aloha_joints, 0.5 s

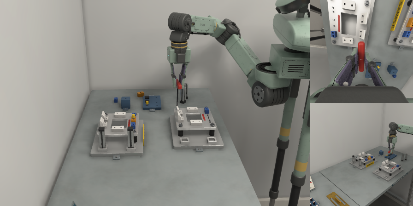R joints 63 118 -62 112 -54 102 134, 595 23 171, 1 -1 -100, 96 27 1, 14. Torso joints 569. Base. Camera 527 1350 669, 11 -91 -40, -99 -12 -1
[1.099, 2.055, -1.083, 1.952, -0.937, 1.785, 2.347, 0.12, 0.569, 0.000, 0.000, 0.000]

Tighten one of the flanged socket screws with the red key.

[1.124, 2.101, -1.110, 1.952, -0.904, 1.743, 2.642, 0.00, 0.569, 0.000, 0.000, 0.000]
